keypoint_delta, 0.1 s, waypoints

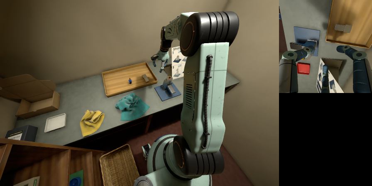R 167 509 595, 0 100 1, 0 -1 100, 69, tips 0 -42 147, 37 21 147, -37 21 146. Base. Head -18 56. Camera 1544, 0 83 56, 100 0 0

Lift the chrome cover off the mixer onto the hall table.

R525501483479499500520501496t500501499i500500500m500500500 B500500500 E503500
